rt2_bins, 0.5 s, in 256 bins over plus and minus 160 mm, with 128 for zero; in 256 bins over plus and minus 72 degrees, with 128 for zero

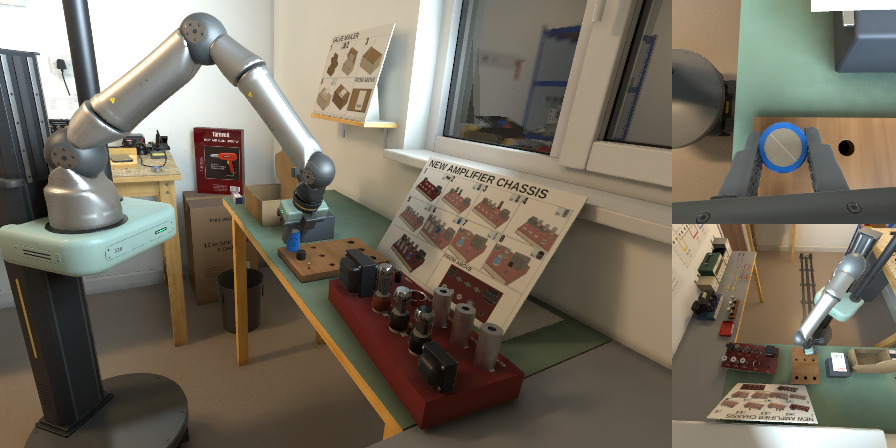R 484 190 58, -37 33 -87, 67 75 0, 33. Base. Camera 818 -646 411, -24 91 -33, 96 28 6

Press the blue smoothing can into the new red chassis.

0 139 121 176 111 129 103 255 128 128 128
